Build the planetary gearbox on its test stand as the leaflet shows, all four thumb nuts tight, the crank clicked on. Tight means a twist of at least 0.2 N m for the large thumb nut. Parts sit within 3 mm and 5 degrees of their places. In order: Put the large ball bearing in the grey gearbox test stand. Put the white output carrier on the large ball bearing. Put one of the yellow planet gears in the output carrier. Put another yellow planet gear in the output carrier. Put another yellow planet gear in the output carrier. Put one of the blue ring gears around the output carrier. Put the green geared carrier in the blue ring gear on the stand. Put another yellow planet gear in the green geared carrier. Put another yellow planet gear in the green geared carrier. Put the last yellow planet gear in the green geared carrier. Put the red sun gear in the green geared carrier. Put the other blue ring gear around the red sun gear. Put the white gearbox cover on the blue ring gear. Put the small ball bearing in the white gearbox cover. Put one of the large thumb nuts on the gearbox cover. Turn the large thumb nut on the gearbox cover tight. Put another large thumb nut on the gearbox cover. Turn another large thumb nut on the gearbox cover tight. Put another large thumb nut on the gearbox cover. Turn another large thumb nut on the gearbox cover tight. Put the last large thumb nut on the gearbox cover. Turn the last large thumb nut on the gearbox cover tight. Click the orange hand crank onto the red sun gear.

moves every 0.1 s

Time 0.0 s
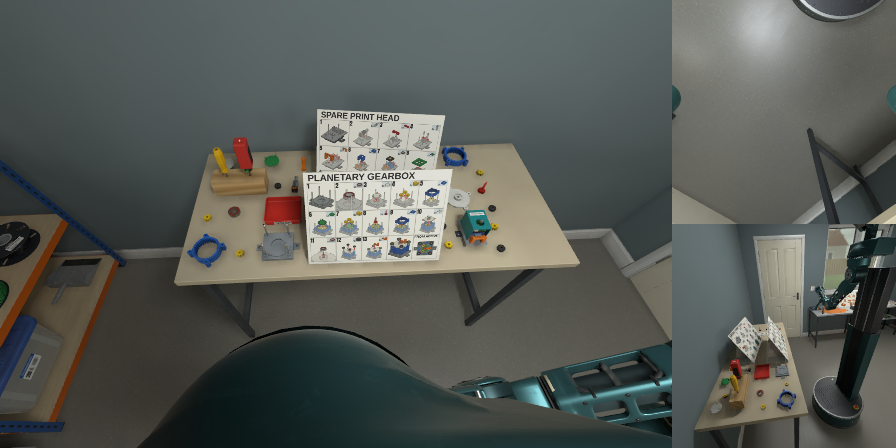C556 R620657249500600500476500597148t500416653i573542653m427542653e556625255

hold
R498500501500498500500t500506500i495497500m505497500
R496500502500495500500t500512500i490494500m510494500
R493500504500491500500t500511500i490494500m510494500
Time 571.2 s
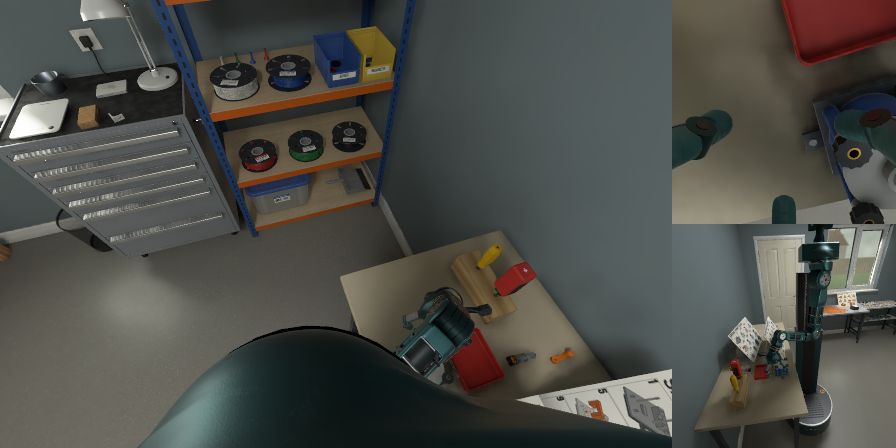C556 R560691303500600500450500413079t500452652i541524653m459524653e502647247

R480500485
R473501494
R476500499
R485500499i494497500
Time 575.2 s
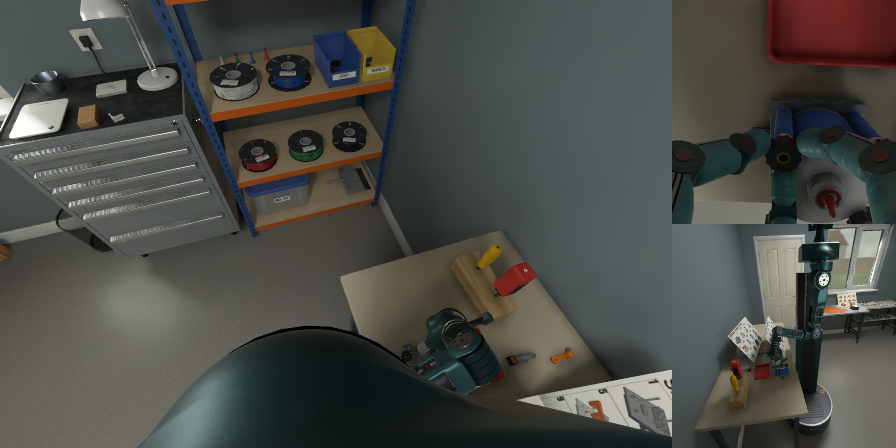C556 R562691292499600500474499403022t500481653i517510652m484509652e501647245

R500500500500549499500t500514493i484491491m516491491
R500499500500531499500i485491492m515491492
R500499500500512499500t500513494
hold
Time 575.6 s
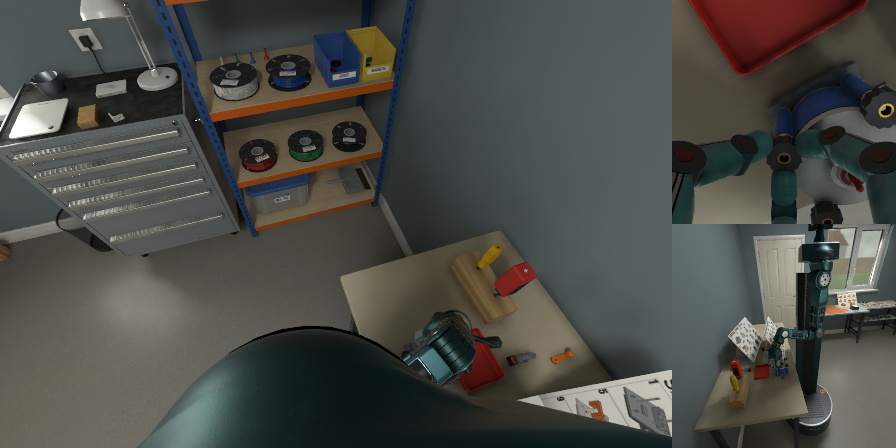C556 R562691292500600500433500425020t500482652i516509652m484509652e497647243

hold
R500499500500498500500t500510496i489493494m511493494
R500499500500497500500t500503498i496498498m504498498
R500499500500495500500t500499500i501500500m499500500
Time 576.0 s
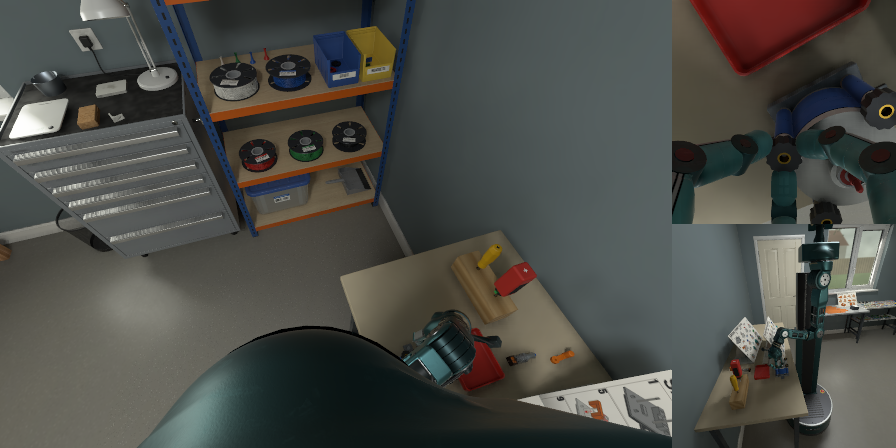C556 R561691293500600500435500424020t500482652i516509652m484509652e497647243

R500499500500491500500t500499500m499501500
R500500500500475500500t500498500i501501500m499501500
R499500500500458500500t500498500i502501500m498501500
R500500500500449500500t500497500i502501500m498501500
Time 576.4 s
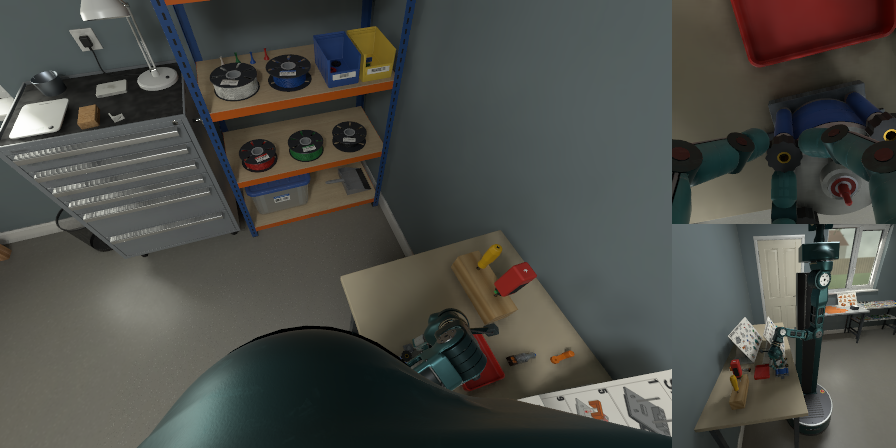C556 R562691293500600500456500410025t500479652i518510652m482510652e499647244

R501500500500447500500i502501500
R501500500500447500500
R500500500500451501500t500499500m499501500
R500500500500469501500
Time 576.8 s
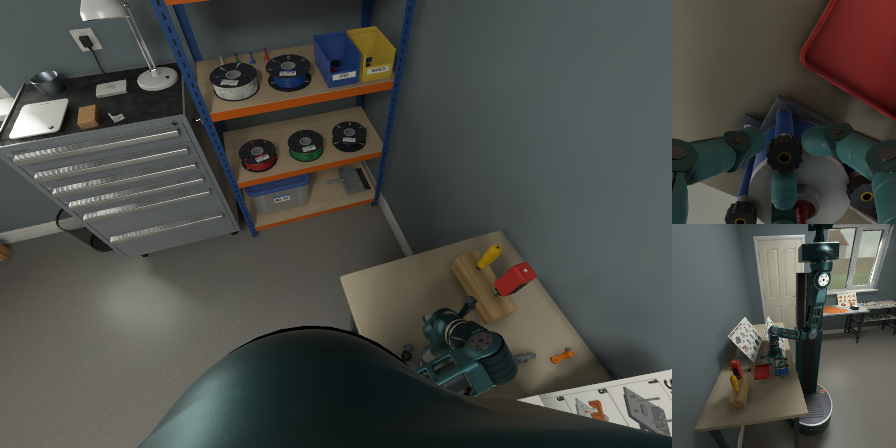C556 R561691293501600500538500407029t500477652i520512652m481511652e509646249

Rm499501500
Ri501500500
R500500500500500500500
R500500500
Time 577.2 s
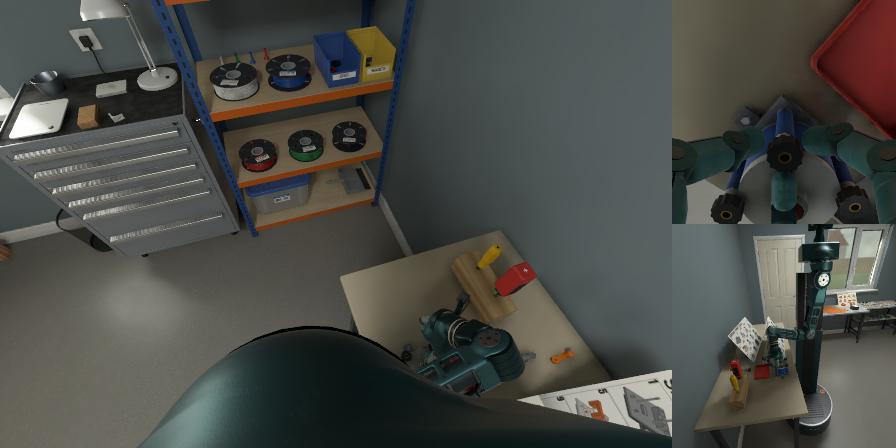C556 R561691293500600500547500412031t500476652i520512652m480512652e511646250

hold
hold
hold
hold
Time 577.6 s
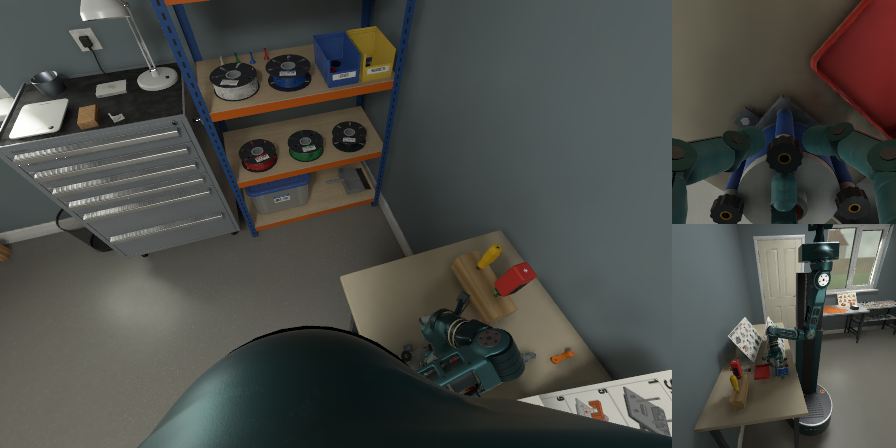C556 R561691293500600500547500412031t500476652i521512652m480512652e511646250

R500500500
hold
hold
Rt500501500
Rt500505500i496498500m504498500
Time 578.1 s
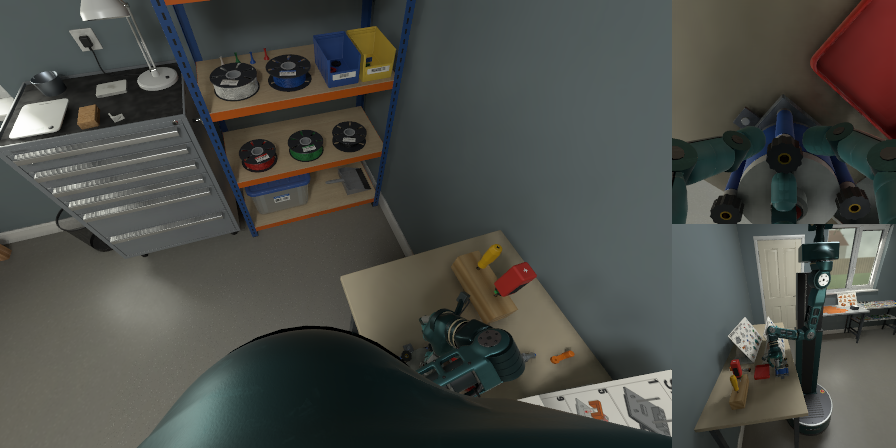C556 R561691293500600500547500412031t500476652i521512652m480512652e511646250

hold
Rt500505500
Rt500505500i496498500m504498500
Rt500500499i496498500m499500500
Rt500507496i491495495m509495495
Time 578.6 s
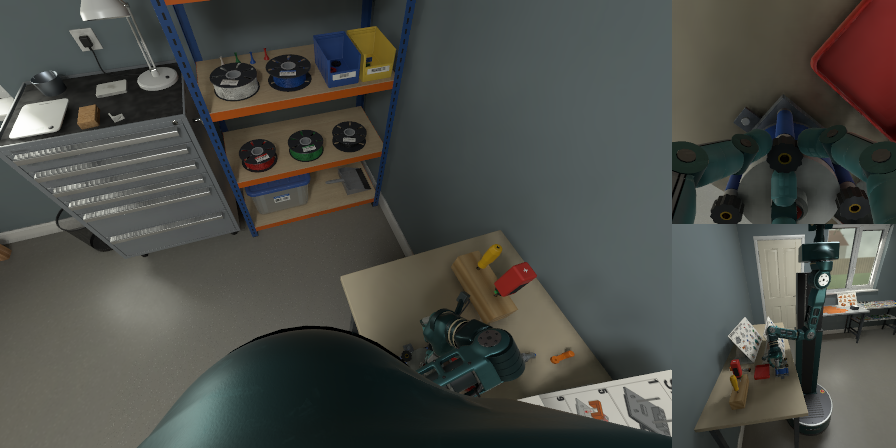C556 R562691293500600500547500412023t500481653i517510653m482510653e511646250

Rt500518490i479488486m522487486
Rt500523488i473484481m528484481
Rt500519491i478487486m523486486
Rt500519490i477487485m523486485
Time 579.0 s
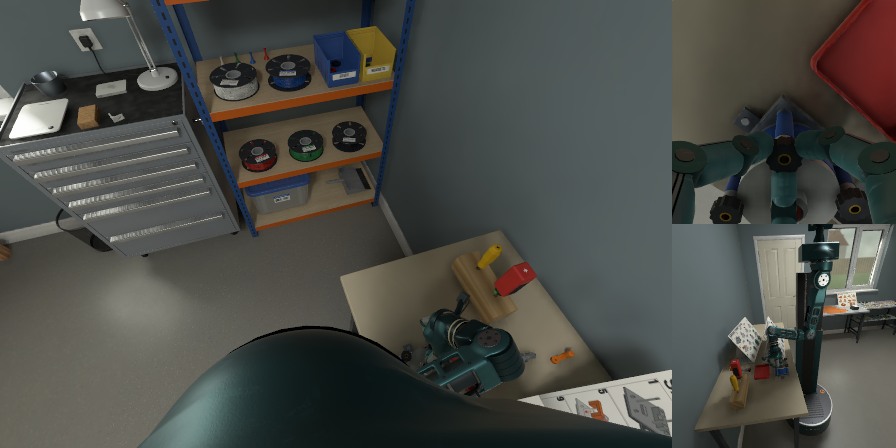C556 R561691293500600500547500412019t500483652i515509651m484509651e511646250

Rt500519490m524486485
Rt500520489i476486484m524486484
Rm525485484
Rt500521489i475486483m526485483
Rt500521488i474485482m526485482
Rt500522488m527484482
R500498500i473485481m527484481
Rm528484481
Rt500523487i472484480m528483480
Rt500524486
R500499500500505500500i471483479m529483479
R500499500500520500500t500525486i470483478m530482478
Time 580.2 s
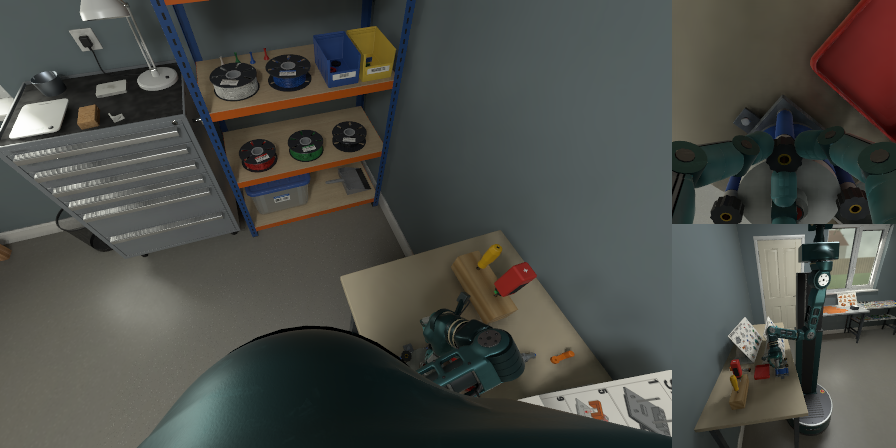C556 R561691293500600500545500411019t500483651i515509651m484509651e511646250

R500498500500534500500t500525485i470483477m531482477
R500499500500541500500
R500499500500542500500
R500498500500542499500
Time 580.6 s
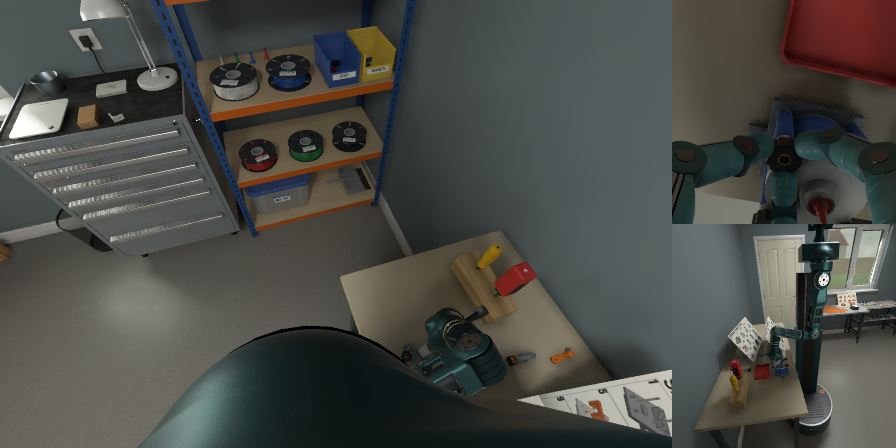C556 R562691293499600500500500400019t500483651i515509651m484509651e503647246

R499498500500542499500
R499499500500542500500
R500498500500537500500
R500498500500522499500
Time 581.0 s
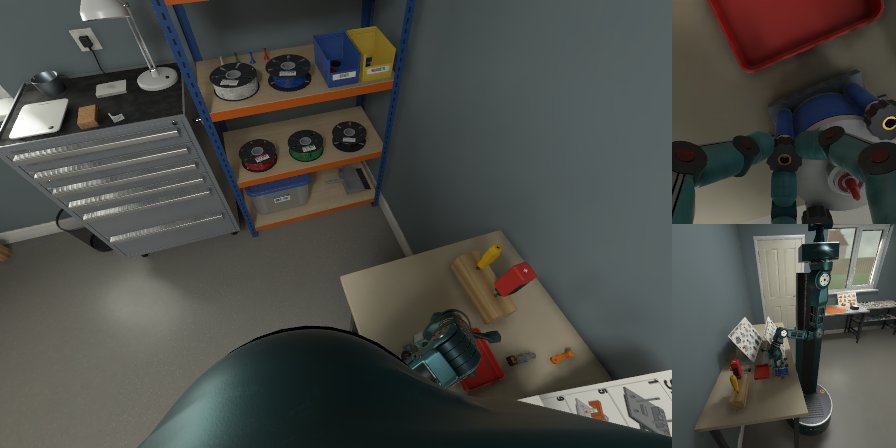C556 R562691293499600500438500421019t500483651i515509651m484509651e497647243

hold
R500498500500501500500
hold
Rt500517491i479488487m521487487
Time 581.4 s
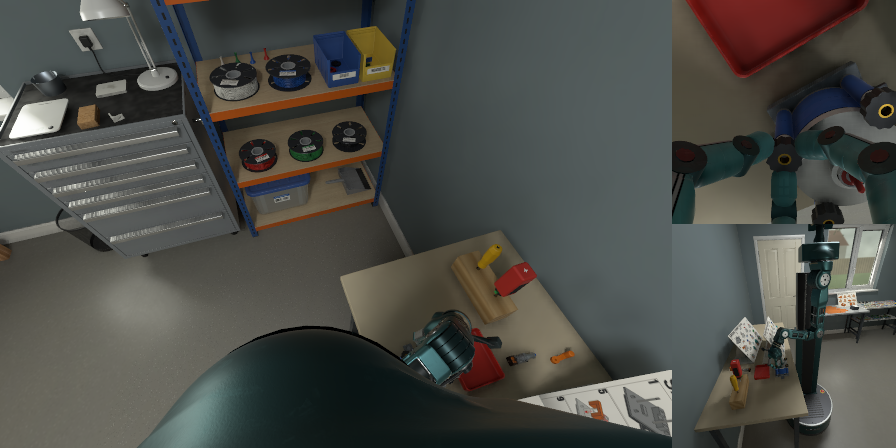C556 R562691292500600500433500426019t500483651i515509651m484509651e497647242

Rt500504499i495497498m505497498
Rt500499500i501500500m499500500
Rt500499500
Rt500498499i501501499m499501499
Rt500498499i501501499m499501499
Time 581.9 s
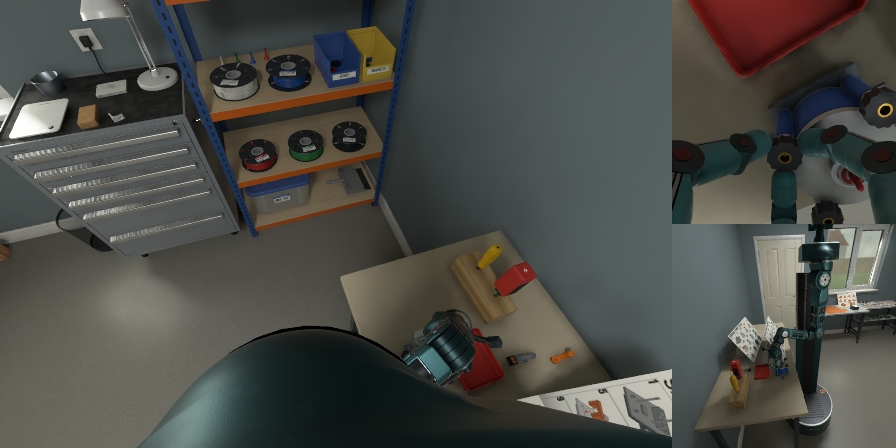C556 R562691293500600500433500425024t500481652i518510652m482510652e497647243

Rt500497499i502501499m498501499
Rt500498500
R499501500500495500500i501501500
R499501500500480500500t500498501i502501501m499501501
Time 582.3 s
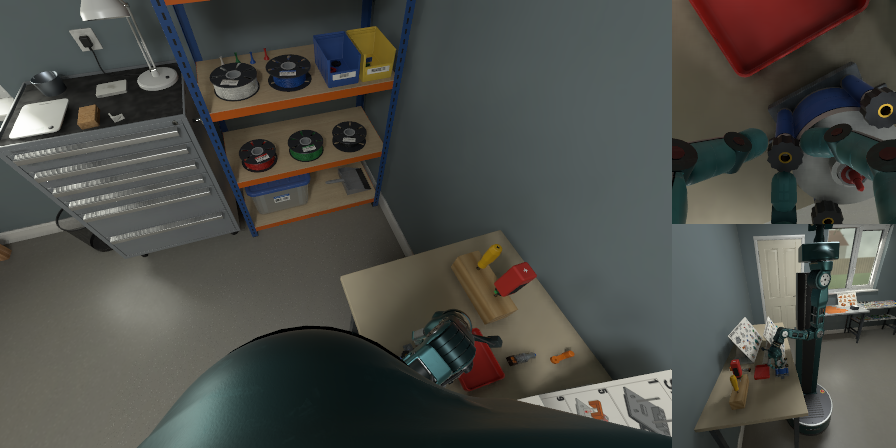C556 R562691293500600500435500424028t500478651i519511651m480511651e497647243

R499501499500466500500
R500500500500459500500t500498501m499501501
R501500500500458500500
R501500500500458500500
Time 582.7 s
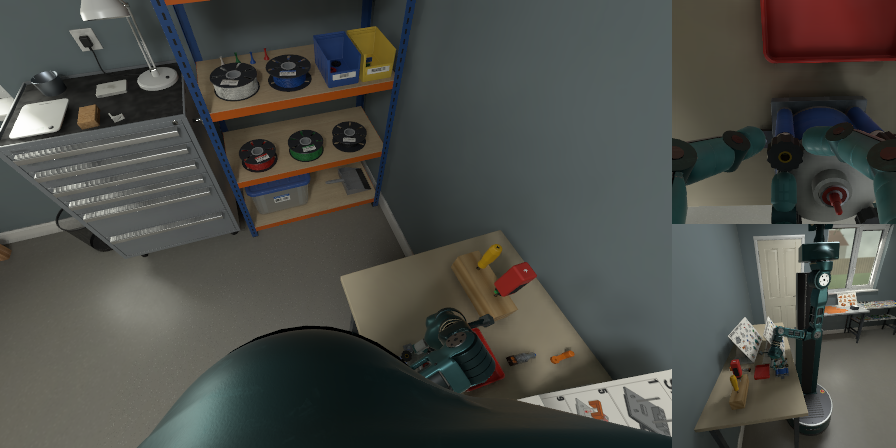C556 R561691293500600500484500401031t500476652i521512652m479512652e501647245

R501500500500458501500t500499500
R500500500500458501500
R500499500500463500500
R500499500500478500500
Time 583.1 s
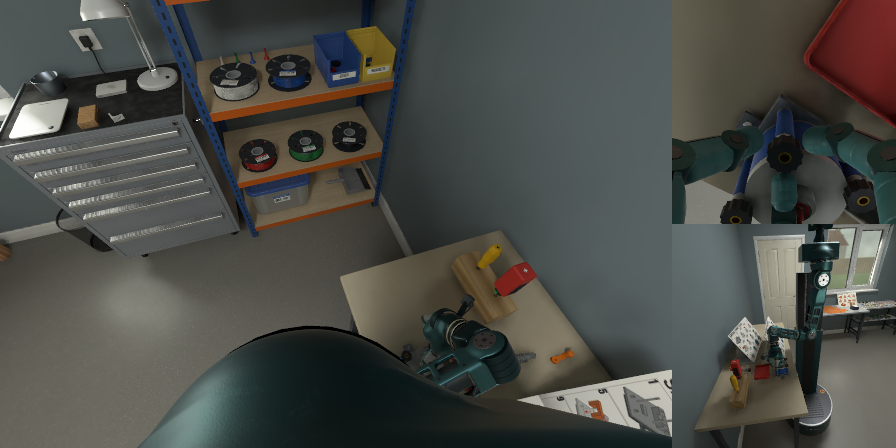C556 R561691293500600500541500409032t500475652i521512652m479512652e510646249

hold
hold
hold
Rt500501500m501500500
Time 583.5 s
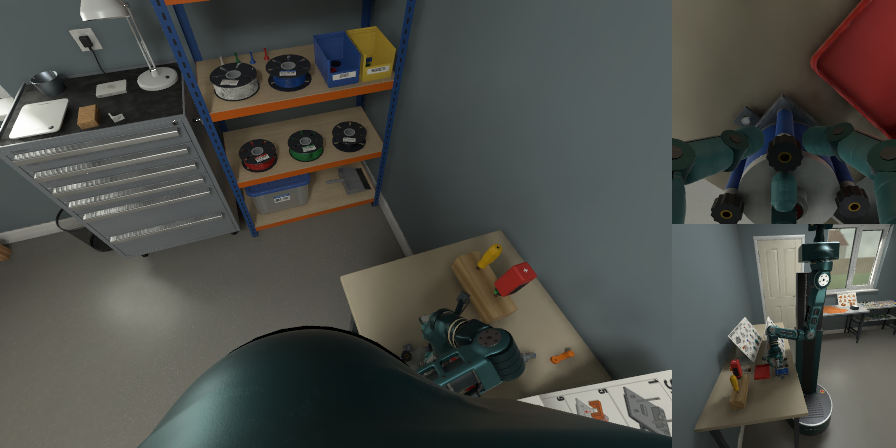C556 R561691293500600500547500412032t500475652i521512652m479512652e511646250

Rt500505500i497498500m503498500
hold
Rt500505500i497498500m504498500
R500500500t500505500i496498500m504498500
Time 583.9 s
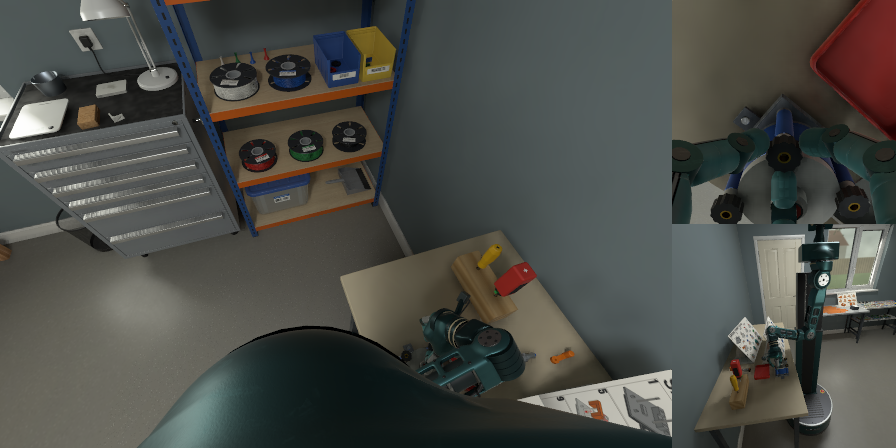C556 R561691293500600500547500412026t500479652i518511652m482511652e511646250

Rt500501500m501499500
Rt500503499i497498499m503498499
Rt500513493i484491491m517490491
Rt500520489i476486484m525486484
hold
Ri478487486m523487485
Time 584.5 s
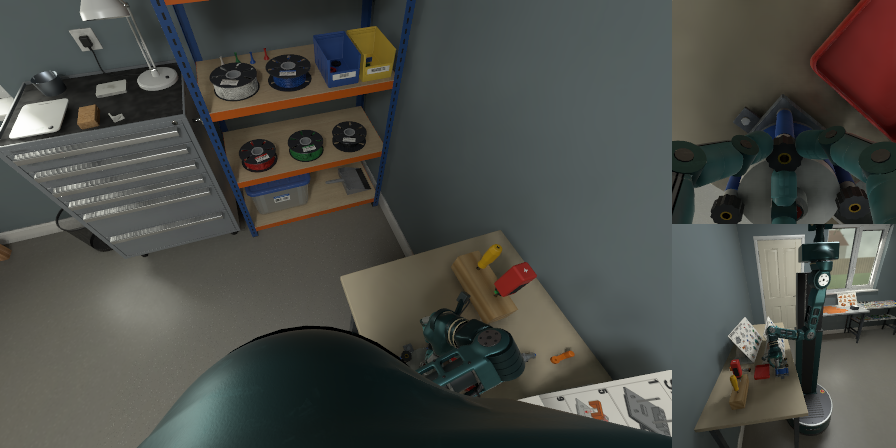C556 R561691293500600500547500412020t500482652i516509651m484509652e511646250

Rt500518491
hold
hold
R500500500500517500500
R500500500500535500500
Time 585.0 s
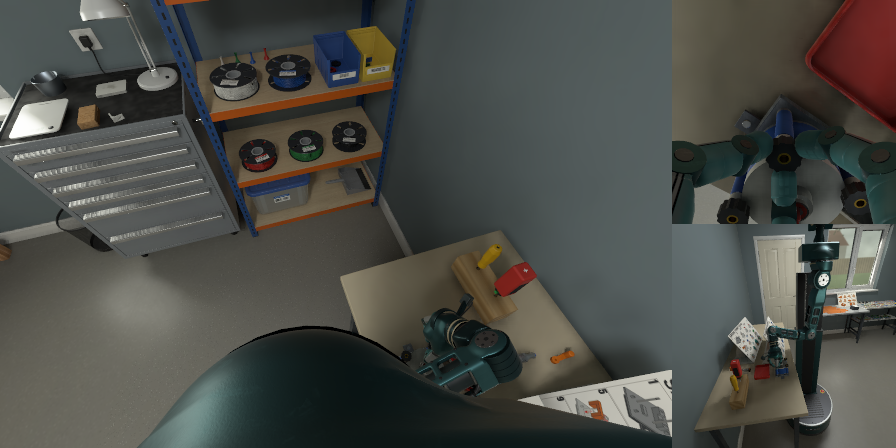C556 R561691293500600500532500405019t500482652i516509651m484509652e510646249

R500499500500544500500
R500500500500544500500t500520489i476486484m525485483
R500500500500544499500t500523487i473484481m528484480
R500499500500541499500t500525485i470483478m531482477
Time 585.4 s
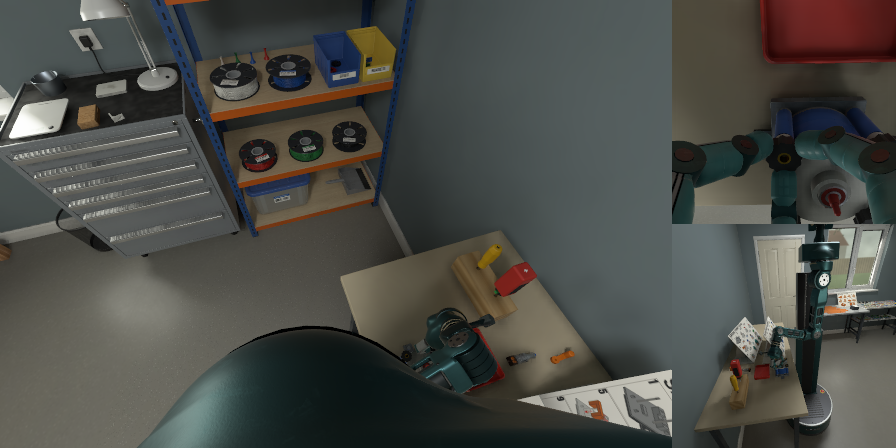C556 R562691293500600500469500405019t500483651i516509651m484509651e501647245

R500499500501526499500
hold
R500499500500501500500
hold
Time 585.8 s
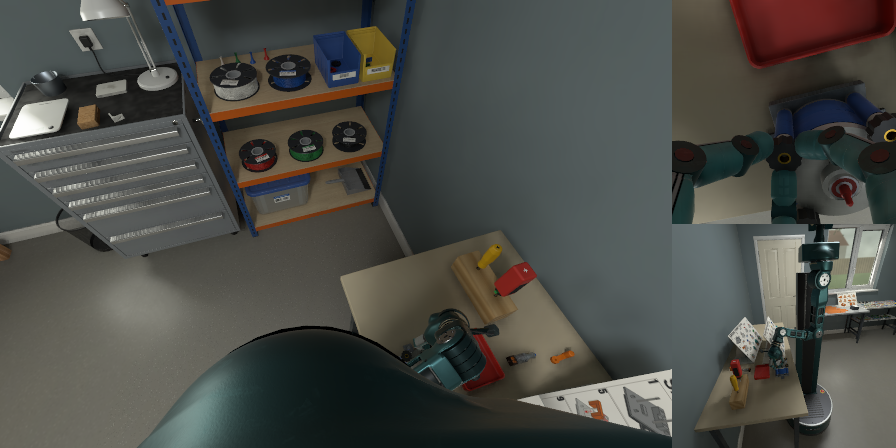C556 R562691293500600500455500411019t500483651i515509651m484509651e498647244

hold
hold
hold
hold
R500499500500508500500
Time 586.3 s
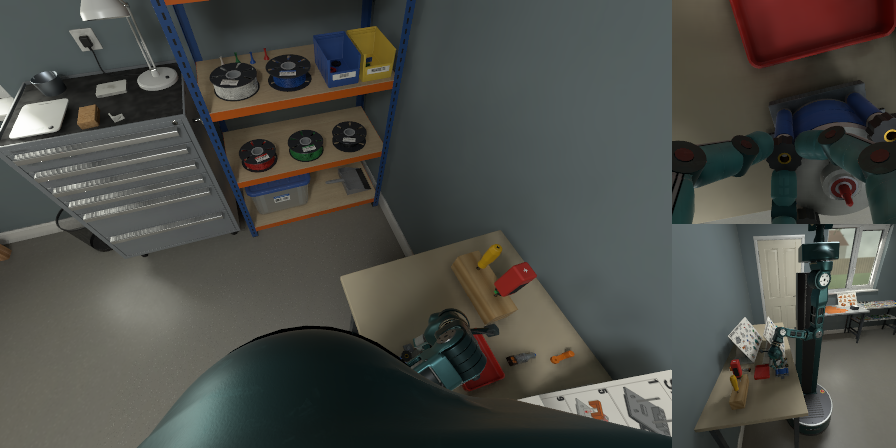C556 R562691293500600500455500411019t500483651i515509651m484509651e498647244

R500499500500515500500
R500499500500518500500
R500499500500517500500
R500499500500511500500
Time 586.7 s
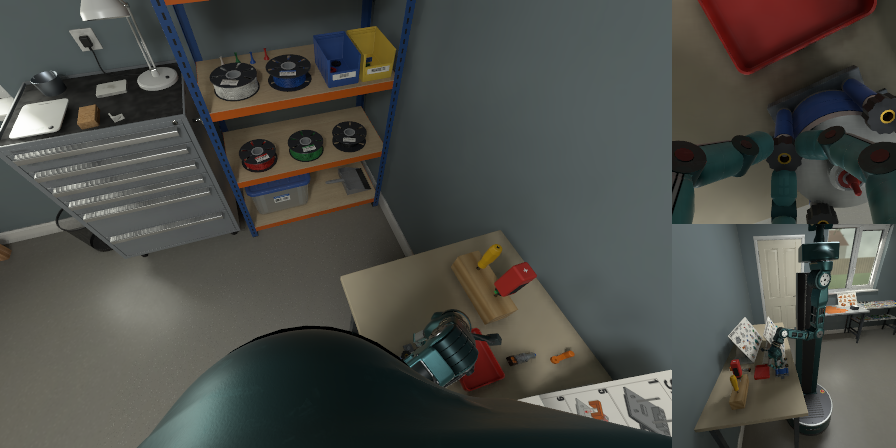C556 R562691293500600500436500423019t500483651i516509651m484509651e497647243

hold
hold
hold
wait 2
Rt500521488i474485481m527484481
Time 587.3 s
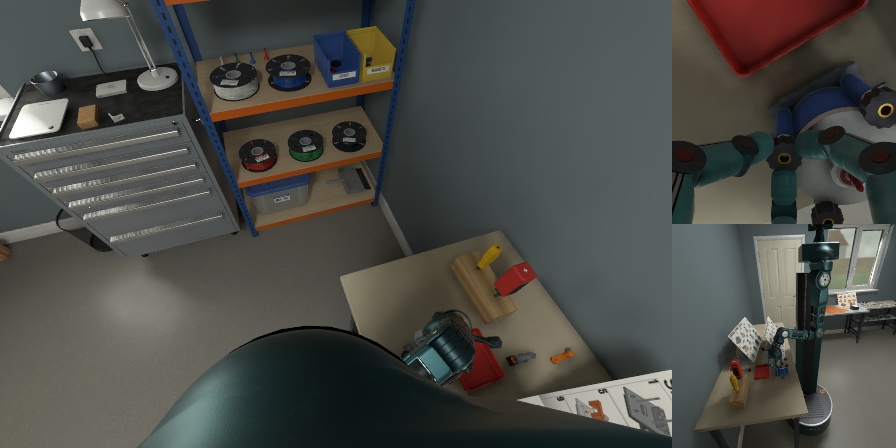C556 R562691293500600500433500425019t500483651i516509651m484509651e497647243

Rt500509496i488493494m512493494
Rt500499500i500500501m500500501
Rt500499500i501500500m499500500
Rt500499500i501501500m499501500
Rt500499499i501501499m499501499
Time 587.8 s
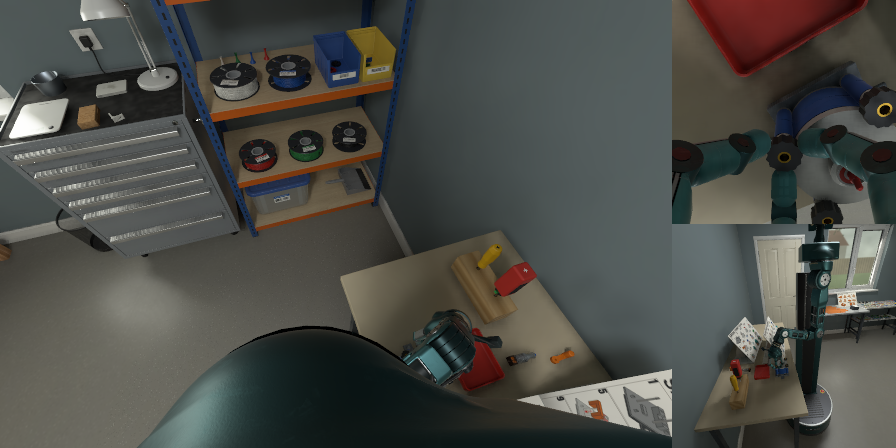C556 R562691293500600500433500425024t500480652i518510652m482510653e497647243

Rt500498499i502501499m498501499
hold
hold
Rt500498501i501501501m499501501
R500500500500499500500t500498501i502501501m498501501
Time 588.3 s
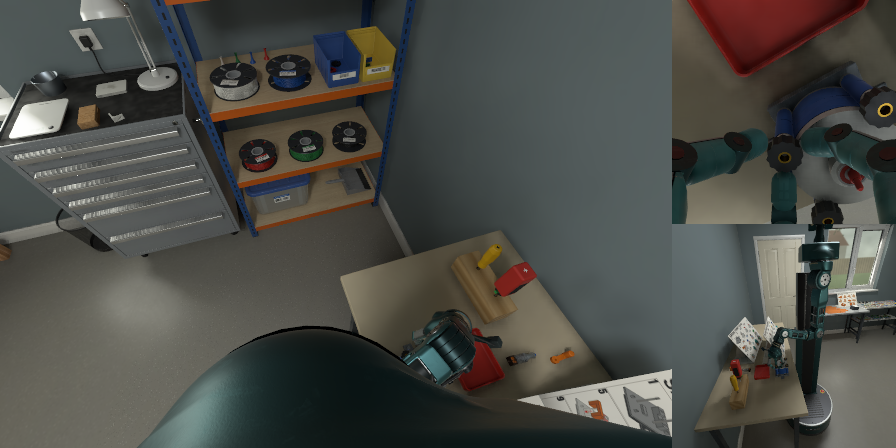C556 R562691293500600500433500425029t500478651i520511652m480512652e497647243

R500500500500486500500t500498501
R500500500500470500500t500498501
R500500500500461500500
R500500500500458500500
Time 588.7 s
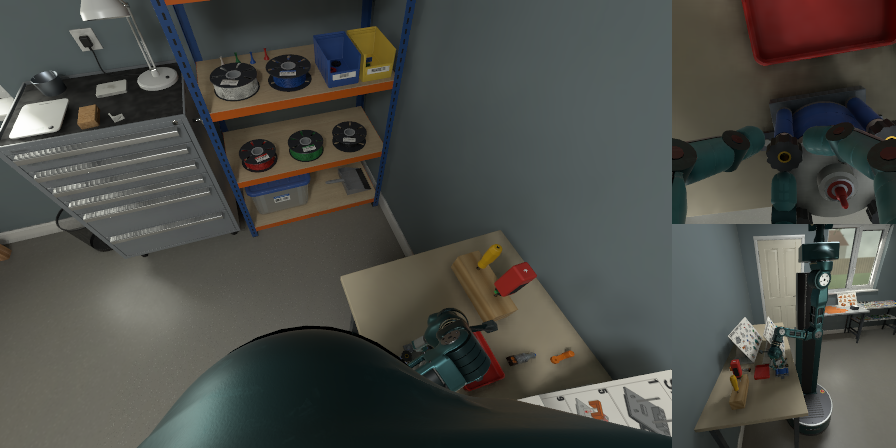C556 R561691293500600500470500404032t500476652i521512652m479512652e499647244

R500500500500458500500
R501500500500458500500
R501500500500458500500
R501500500500459501500
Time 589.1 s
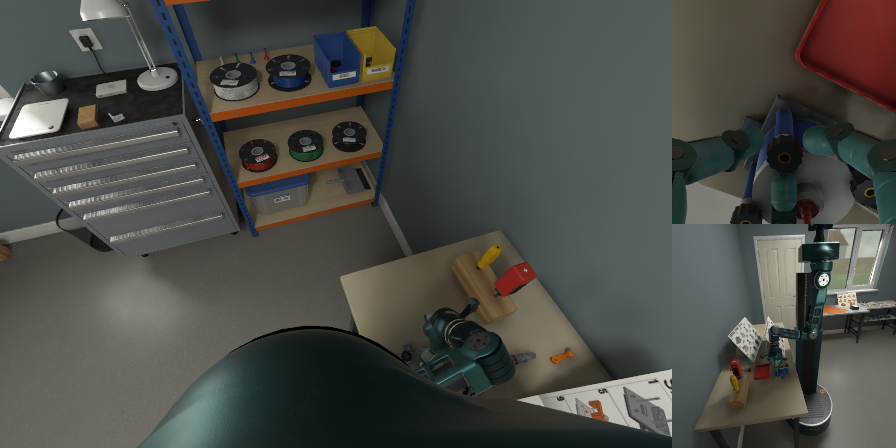C556 R561691293501600500524500403032t500476653i521512652m479512652e507647248

R500500500500472501500
R500500500500488500500
hold
R500499500
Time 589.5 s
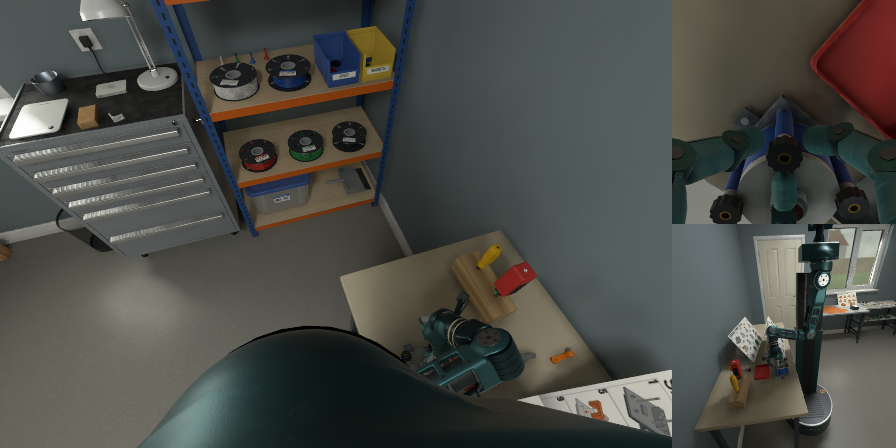C556 R561691293500600500548500412032t500476653i521512652m479512652e511646250

hold
Rt500502500i499499500m502499500
Rt500505500i496498500m504498500
Rt500505500
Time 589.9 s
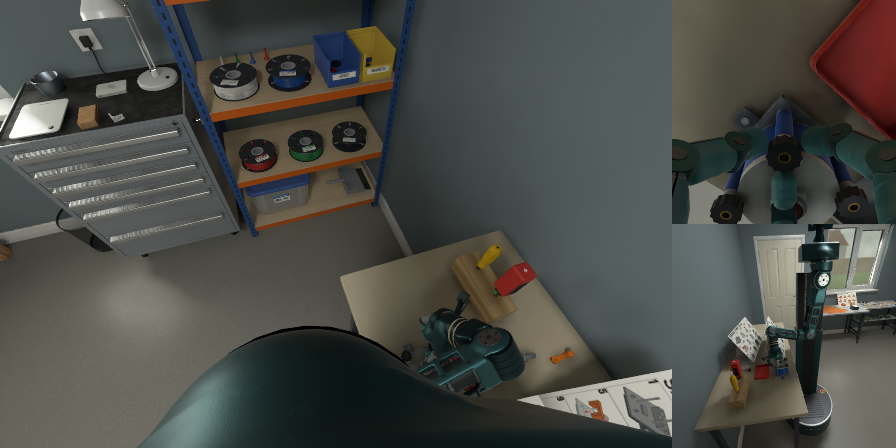C556 R561691293500600500547500412029t500477653i520512652m480511653e511646250

Rt500505500i496498500m504497500
Rt500505500i496498500m502499500
Rt500501500i496498500m500500499
Rt500509496i489494495m512493494
Rt500519489i478487485m524486485
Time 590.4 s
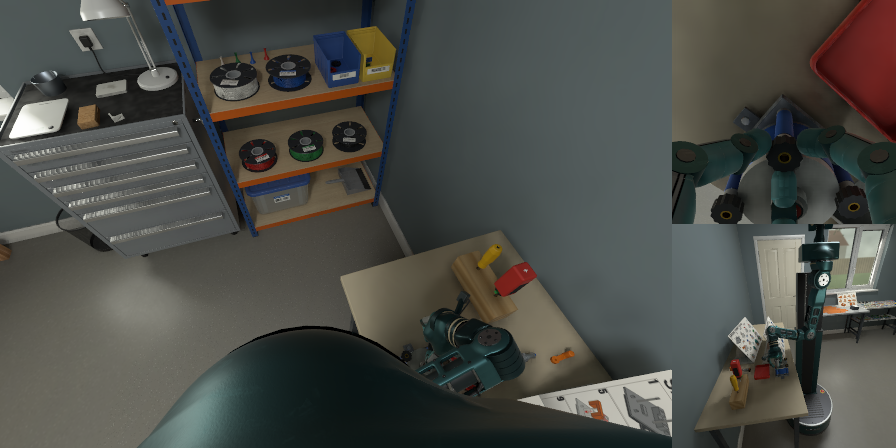C556 R562691293500600500547500412022t500481653i516509653m482510652e511646250

Rt500520489i477487484m525485484
Rm524486485
hold
hold
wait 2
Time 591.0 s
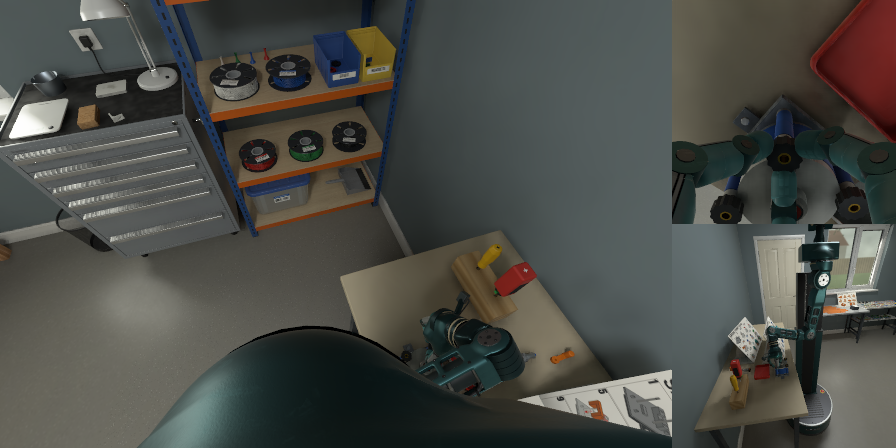C556 R561691293500600500547500412019t500483652i515509652m484509652e511646250

hold
R500500500500512500500
R500500500500524500500
R500499499500530500500
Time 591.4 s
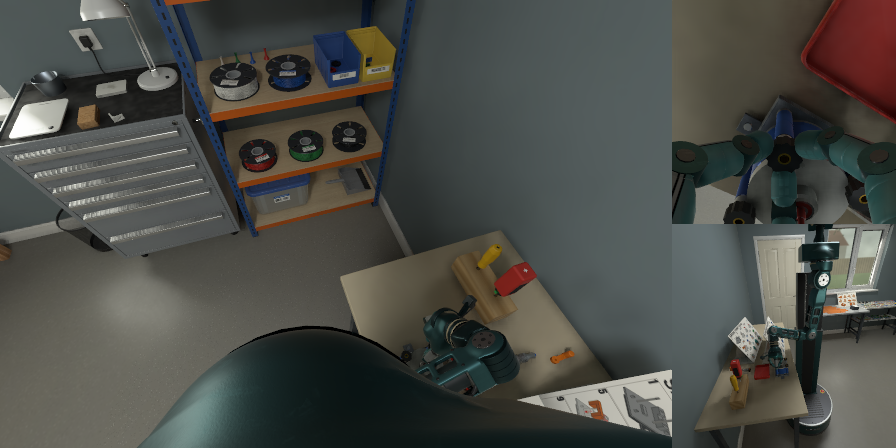C556 R562691293500600500527500404019t500483652i515509652m484509652e509646249

R500499499500528500500
R500500500500518500500t500520489i477487484m525486484
Rt500522487i474485481m528484481
Rt500518490i478488486m523486486
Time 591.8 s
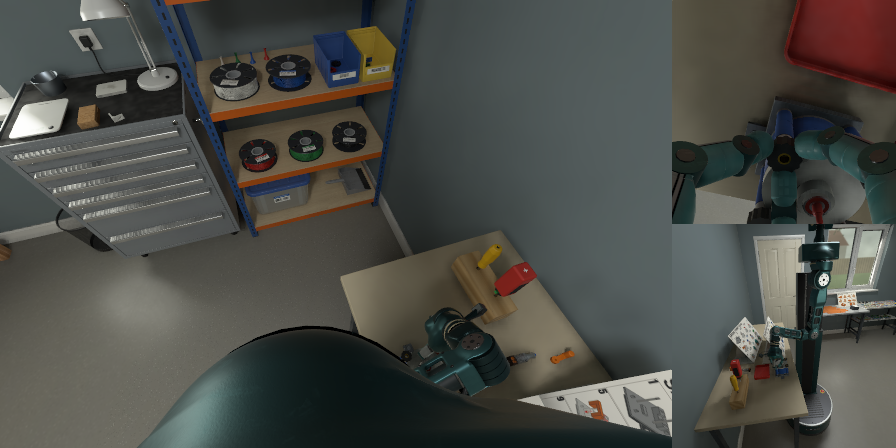C556 R562691293500600500506500400019t500483652i515509651m484509652e505647247

hold
R500499500500502500500
R499499500500512500500
R499499500500523500500
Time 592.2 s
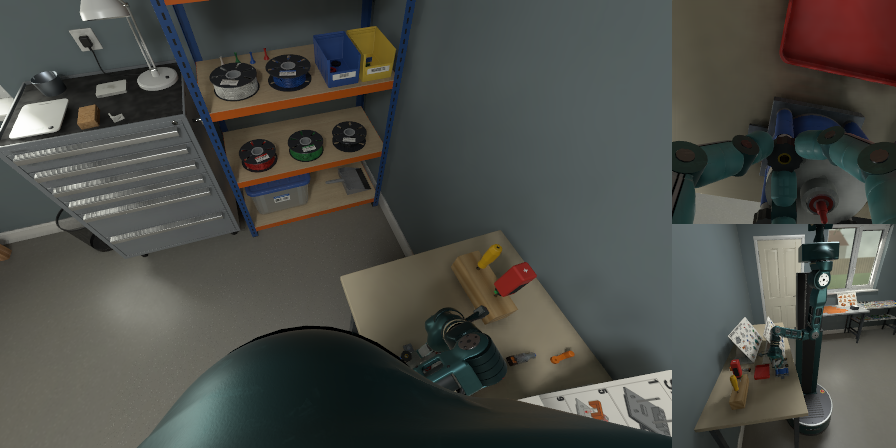C556 R562691293500600500499500400019t500483652i515509651m484509652e504647246

R500499500500529499500
R500499500500528499500t500521489i475486483m526485483
R499499500500518499500t500518491i478488486m523486486
hold
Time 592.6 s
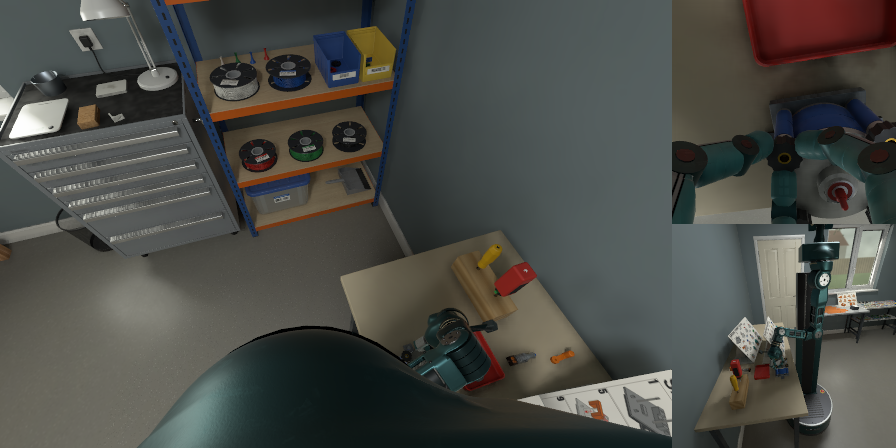C556 R562691293500600500463500407019t500482652i516509652m484509652e499647244

Rt500521488i475486483m526485483
R500499500500500500500t500524487i472484480m529483480
R500499500500502500500t500526485i469483477m531482477
R500499500500510500500
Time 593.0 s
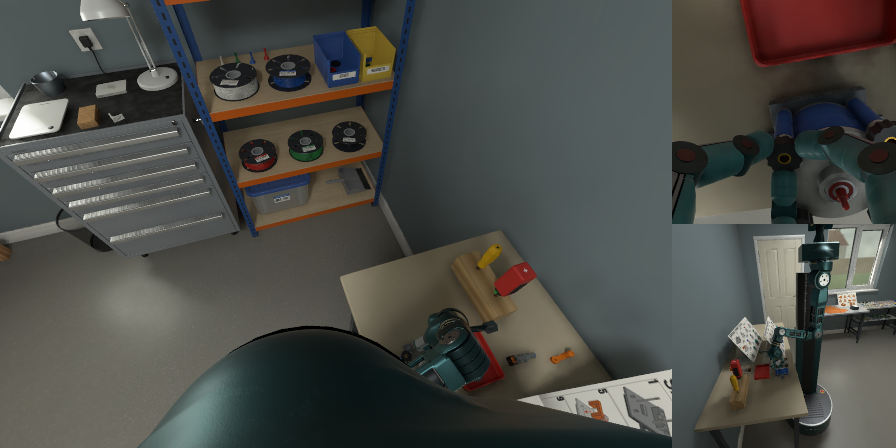C556 R562691293500600500461500408019t500483652i515509651m484509652e499647244

R500499500500519500500
R500499500500523500500
R499499500500523500500
R499499500500515500500
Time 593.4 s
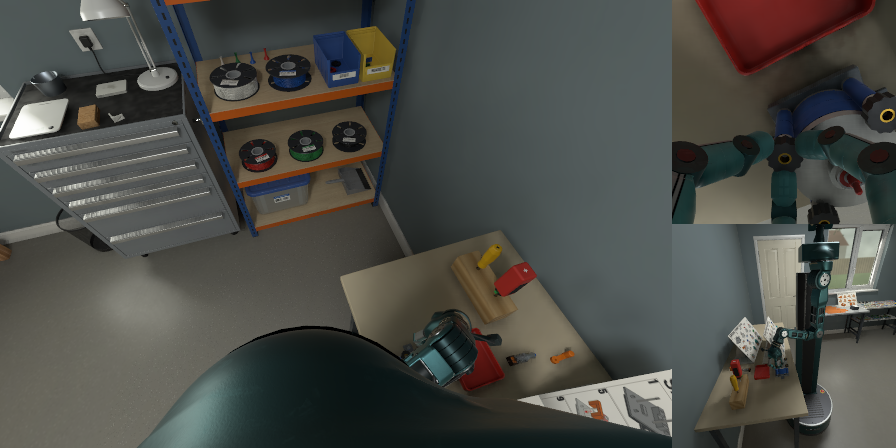C556 R562691293500600500435500424019t500483652i516509651m484509652e497647243

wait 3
Rt500513493i483490490m518490490
Rt500501500i499500500m501500500
Rt500499500i501500500m499500500
Rt500499500i501500500m499501500
